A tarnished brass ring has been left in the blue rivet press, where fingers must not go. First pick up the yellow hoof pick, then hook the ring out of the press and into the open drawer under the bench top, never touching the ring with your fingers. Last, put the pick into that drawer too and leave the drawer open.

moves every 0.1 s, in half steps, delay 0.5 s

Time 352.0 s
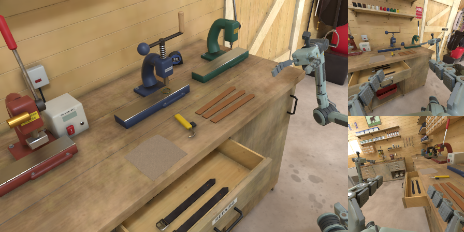C536 R591631483432507427434539565116e655708520 L581618342472515595592477531116e616691268

hold
R500496500 L500496500
R500488500e500488500 L500488500e500488500
R500476500e499476498 L500476500e500476500
R500464500e499464498 L500464500e502464499
R500456500e501456502 L500456500e500456500
R500448500e502448506 L500448500e496448501
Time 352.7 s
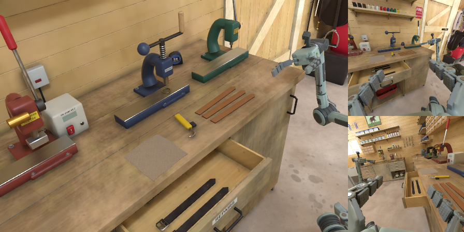C536 R591631483432507427434539565116e655708520 L581618342472515595592477531116e616691268

R500452500e501452504 L500450500e496452501
R500458500e500458500 L500458500e500458500
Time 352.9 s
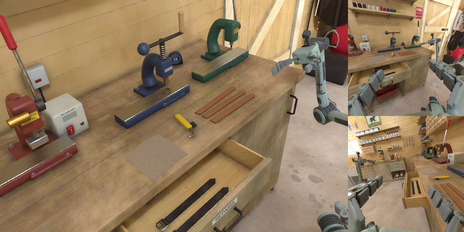C536 R591629483432507427434539565116e655707521 L581616342472515595592477531116e616690268

R500460500e499462498 L500462500e502462499
R500456500e500456500 L500456500e500456500
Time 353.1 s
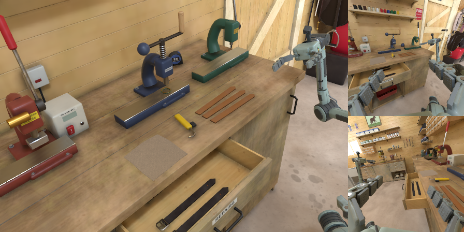C536 R591624483432507427434539565116e655703521 L581612342472515595592477531116e616686268

R500456500e500456500 L500456500e500456500
R500458500e500458500 L500458500e500458500
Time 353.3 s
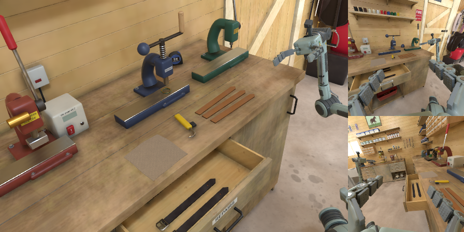C536 R591619483432507427434539565116e655697521 L581606342472515595592477531116e616680268

R500460500e500460500 L500460500e500460500
R500460500e500460500 L500460500e500460500
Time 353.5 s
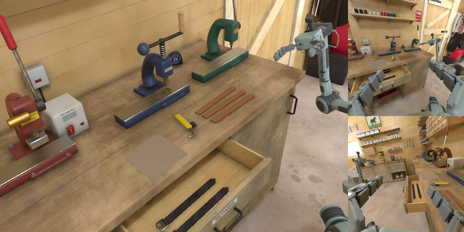C536 R591614483432507427434539565116e655693521 L581601342472515595592477531116e616675268

R500462500e499462498 L500462500e502462499
R500460500e499460498 L500460500e500460500
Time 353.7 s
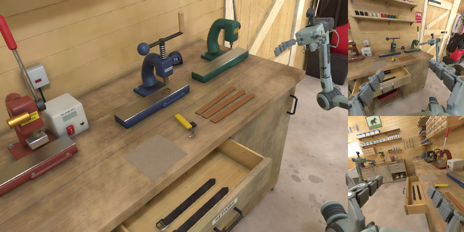C536 R591610483432507427434539565116e655688521 L581598342472515595592477531116e616670268

R500456500e500456500 L500456500e500456500
R500456500e500456500 L500456500e500458500
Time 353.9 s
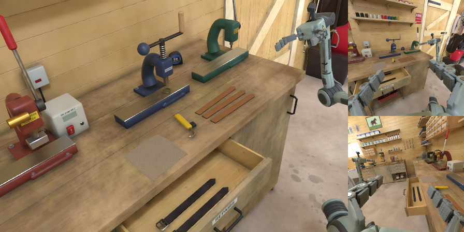C536 R591606483432507427434539565116e655683521 L581593342472515595592477531116e616666268

R500464500e499464496 L500464500e504464499
R500476500e498476494 L500476500e506474498
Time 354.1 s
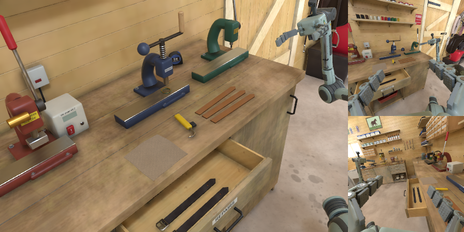C536 R591601483432507427434539565116e655679521 L581588342472515595592477531116e616661268

R500488500e499488496 L500488500
L500496500
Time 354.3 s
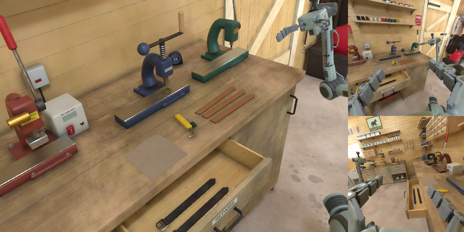C536 R591596483432507427434539565116e655674521 L581583342472515595592477531116e616657268

hold
hold
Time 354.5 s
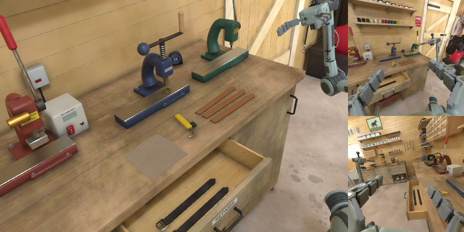C536 R591591483432507427434539565116e655669521 L581578342472515595592477531116e616652268

hold
R498500501
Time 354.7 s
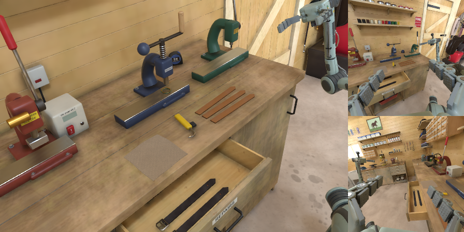C536 R591589483432507427434539565116e655666521 L581576342472515595592477531116e616649268

R487506498501502497500
R472516497502504493500
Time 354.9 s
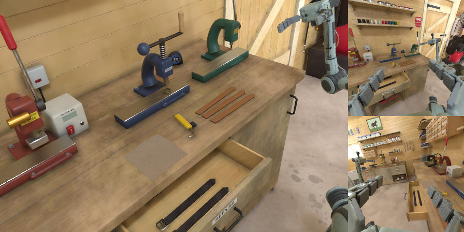C536 R591589483432507427434539565116e655666520 L581576342472515595592477531116e617648268

R447530494502508487500
R426542493502512480500
R415550491502514476500
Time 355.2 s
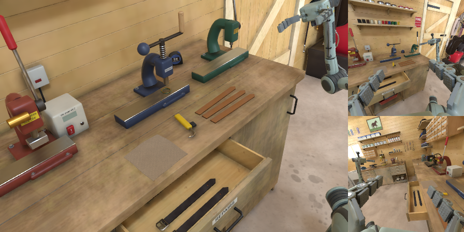C536 R591589483432507427434539565116e655666520 L581576342472515595592477531116e616648268

R413552491502518476500
R410554490504522473500
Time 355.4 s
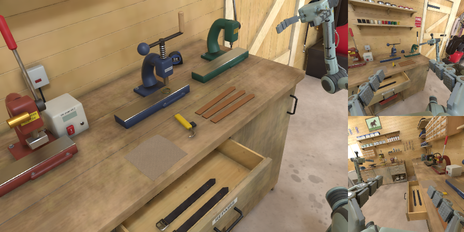C536 R589590483432509427436539565116e655666521 L581576342472515595592477531116e616648268

R412554489503524472500
R423548492502522474500e515426520
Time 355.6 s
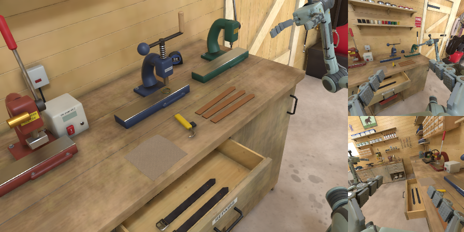C536 R583594482430513430440543568116e656665521 L581576342472515595592477531116e616648268

R438540498501520478500e504436513
R444536498502520480500e478458503
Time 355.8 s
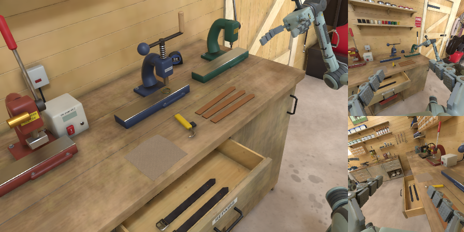C536 R575598482429519433446546570116e658662523 L581576342472515595592477531116e616648268

R440540497503524478500e444490491
R430544494502528474500
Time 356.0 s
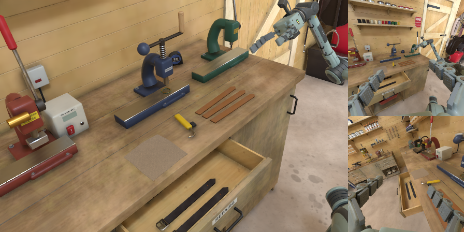C536 R566604480426527439456550575116e660657525 L581576342472515595592477531116e616648268

R423550492503532472500
R417556492505536471500
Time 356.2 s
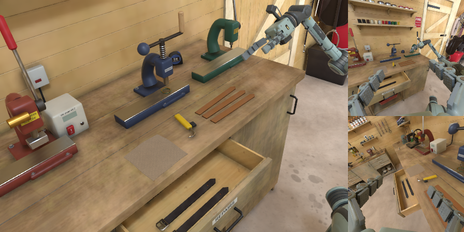C536 R555611479425537446470554579116e661648527 L581576342472515595592477531116e617648268

R415558491505540471500
R415560491505544471500
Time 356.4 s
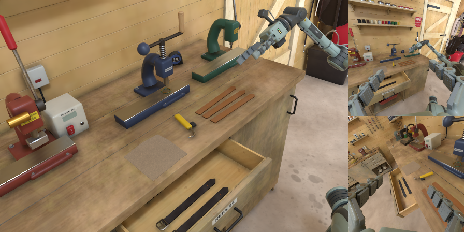C536 R549615479424544452481555581116e659643528 L581576342472515595592477531116e616648268

R415560491508546472500
R415560491508548474500
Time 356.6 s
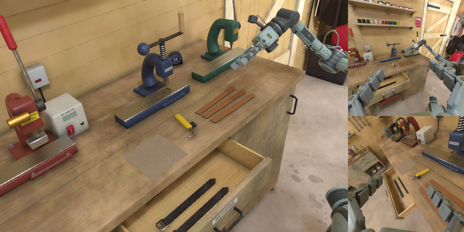C536 R541620479424552461496556583116e650644526 L581576342472515595592477531116e617648268

R419560491509550476500
R423558492509550478500
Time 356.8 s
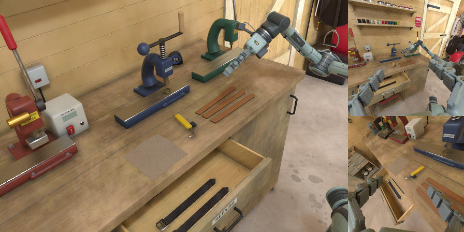C536 R532627478426562472513553584116e639645521 L581576342472515595592477531116e617648268

R434548493508542480500
R454532494506530487500
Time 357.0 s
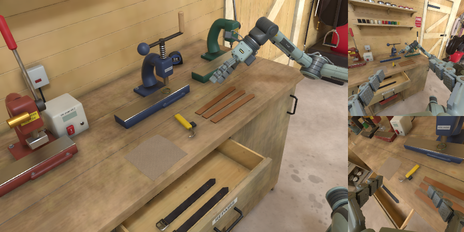C536 R523633477431570485533549581116e628645515 L581576342472515595592477531116e617648268

R473518496504518494500
hold
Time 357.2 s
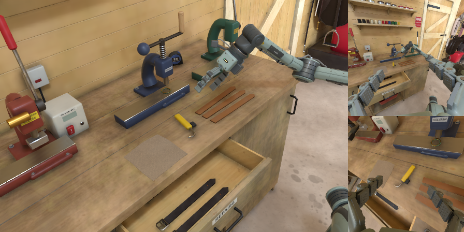C536 R514640476437578500551542575116e617643508 L581576342472515595592477531116e617648268

hold
hold
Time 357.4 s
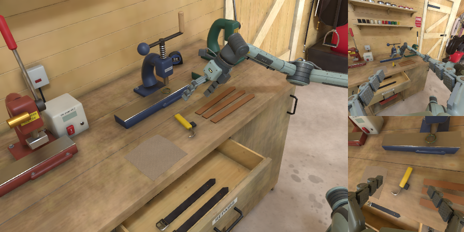C536 R506646475445583513567535565116e608641499 L581576342472515595592477531116e617648268

R500500500500500500500
hold
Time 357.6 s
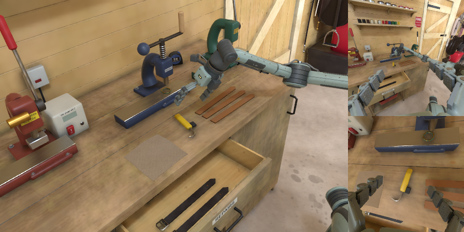C536 R502649475450585518574531560116e602639492 L581576342472515595592477531116e617648268

hold
R496506499501502496460
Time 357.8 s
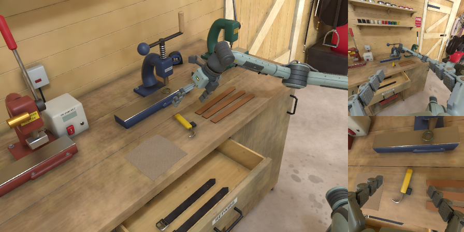C536 R501650475451585521576530558116e600638490 L581576342472515595592477531116e617648268

R492516501503504489460
R484530503506506481460
R481540506506510475460
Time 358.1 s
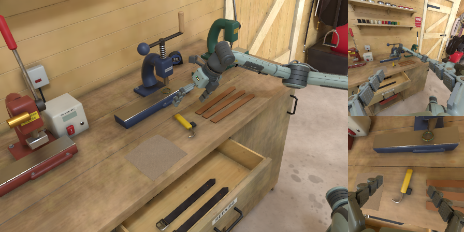C536 R501650475451585521576530558116e600638490 L581576342472515595592477531116e617648268

R479542505507512470460
R480542504507510470470
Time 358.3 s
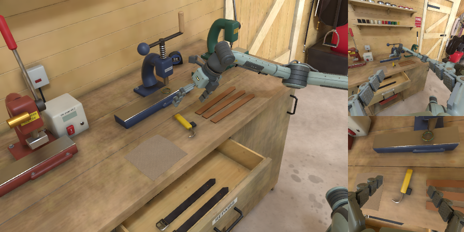C536 R501650475451585521576529558116e600638490 L581576342472515595592477531116e617648268

R487536504506506479500
R491532505504504488500
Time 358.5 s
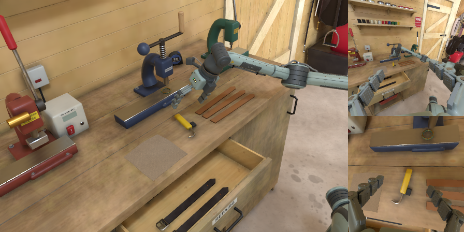C536 R499652475457587523579524557110e599637487 L581576342472515595592477531116e617648268

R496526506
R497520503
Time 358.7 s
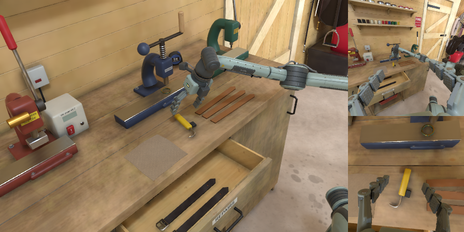C536 R498656476464590526582517555092e595634481 L581576342472515595592477531116e617648268

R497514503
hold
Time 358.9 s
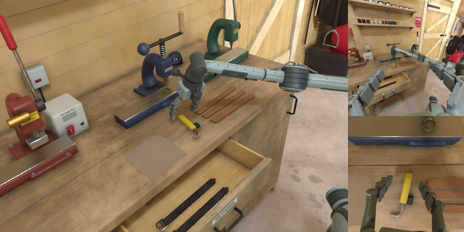C536 R495662476478593529586504551075e590629470 L581576342472515595592477531116e617648268

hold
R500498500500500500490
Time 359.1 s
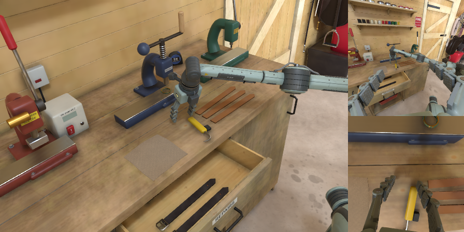C536 R495664477482594530586500551062e589626463 L581576342472515595592477531116e617648268

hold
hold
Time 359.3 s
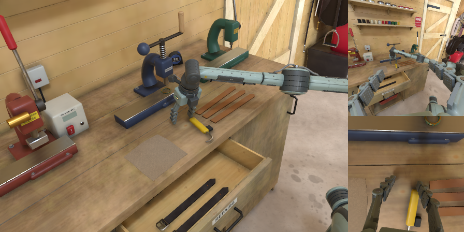C536 R494667477482593531586500550062e588627462 L581576342472515595592477531116e617648268

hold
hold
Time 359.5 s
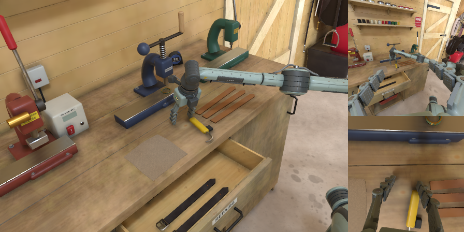C536 R494667477482593531586500550062e588628462 L581576342472515595592477531116e617648268

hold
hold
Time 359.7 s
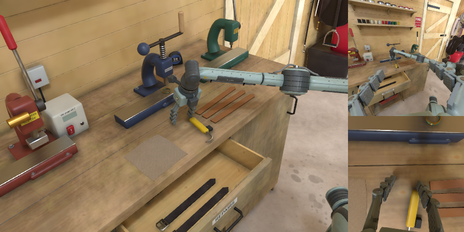C536 R494667477482593531586500550062e588627462 L581576342472515595592477531116e617648268

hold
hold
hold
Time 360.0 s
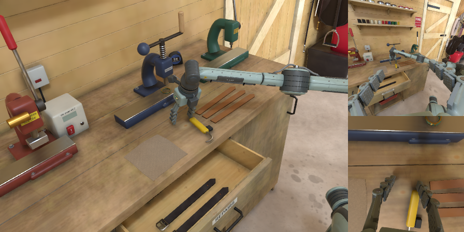C536 R494667477482593531586500550062e588627462 L581576342472515595592477531116e617648268

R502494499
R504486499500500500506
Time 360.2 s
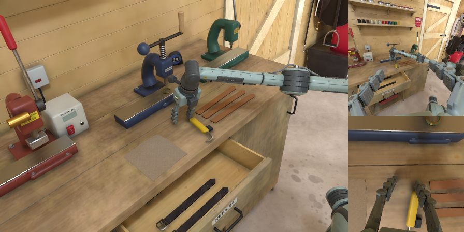C536 R494667477482593531586500550051e588627462 L581576342472515595592477531116e617648268

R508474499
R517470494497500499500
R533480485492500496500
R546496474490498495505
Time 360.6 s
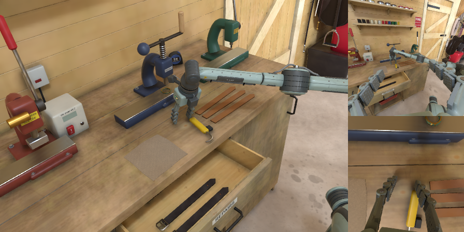C536 R494667477482593531586500550052e588627462 L581576342472515595592477531116e617648268

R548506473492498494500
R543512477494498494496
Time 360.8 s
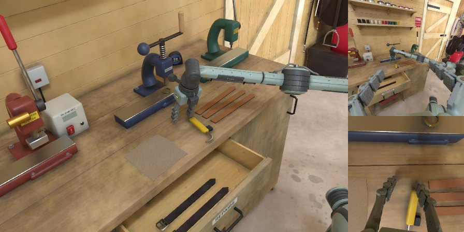C536 R495665477482593531586500550052e588627462 L581576342472515595592477531116e617648268

R530518483
R518524492497500497494
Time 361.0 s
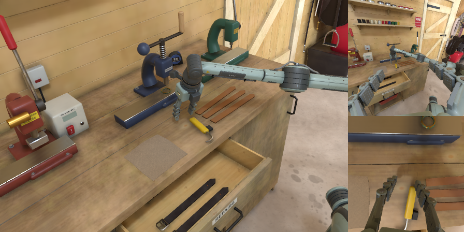C536 R497662476482594530586500550052e589627465 L581576342472515595592477531116e617648268

R509524497
R506520498
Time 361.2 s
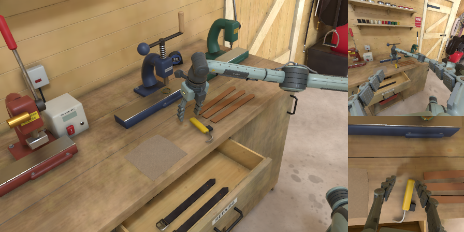C536 R501661474483595527586501551058e591630471 L581576342472515595592477531116e617648268

hold
hold
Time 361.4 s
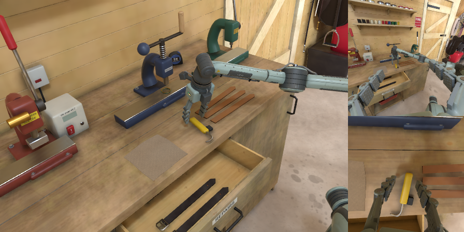C536 R506663471485596525586500552056e593633475 L581576342472515595592477530116e617648268

R500500500
hold
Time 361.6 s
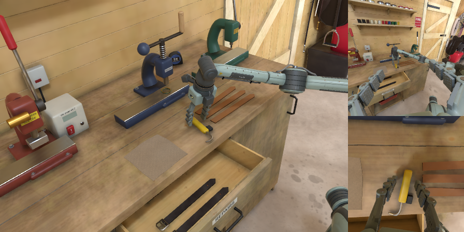C536 R508665470485596524586500552052e593636477 L581576342472515595592477530116e617648268

hold
R500504500500500500490
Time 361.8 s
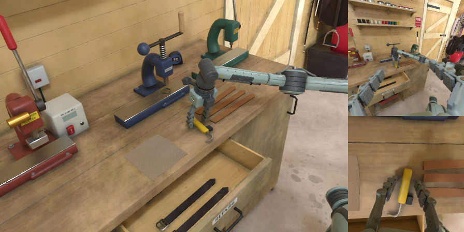C536 R508667470486596524586500552052e594637478 L581576342472515595592477531116e617648268

R500506500500500500460
R500504500500500500460
R500500500500500500460
R500500500500500500460
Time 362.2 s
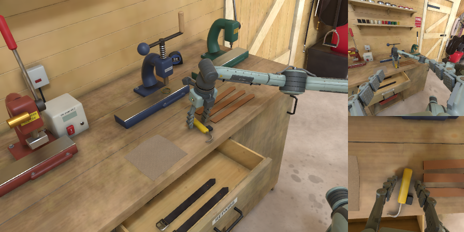C536 R508667470486596524586500552052e594638478 L581576342472515595592477531116e617648268

R500500500500500500468
hold
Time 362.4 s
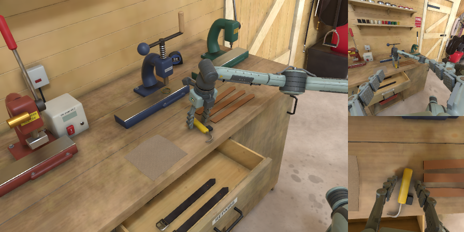C536 R508667470486596524586500552052e594638478 L581576342472515595592477531116e617648268

hold
hold
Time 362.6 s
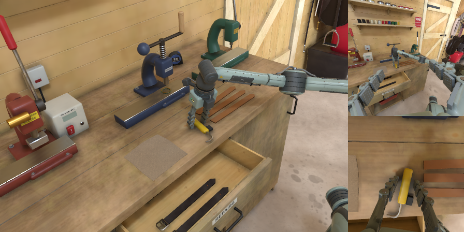C536 R508668470486596524586500552039e594638478 L581576342472515595592477531116e617648268

hold
hold
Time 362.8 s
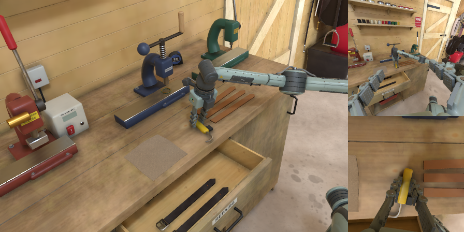C536 R508668470486596524586500552023e594638478 L581576342472515595592477531116e617648268

R500490500500498500500
R499476498500496500500
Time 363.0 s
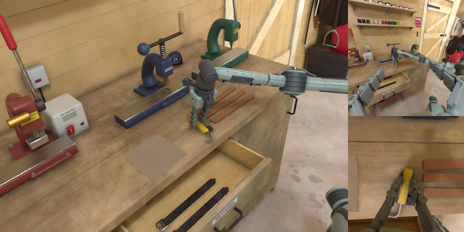C536 R508668470486596524586500552023e594638478 L581576342472515595592477531116e617648268

R501454497501490502500
R501438496501484504500
R494440496504474505500
R485450494506466506500
